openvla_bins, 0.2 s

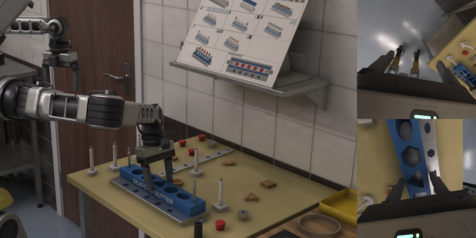R -56 191 1643, 13 98 16, -77 21 -61, 66. L -407 -116 1921, 0 95 32, 91 14 -40, 110. Base. Camera 757, 0 -95 -32

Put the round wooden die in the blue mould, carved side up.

130 115 127 132 127 131 153 128 128 128 128 128 128 255 128 128 128
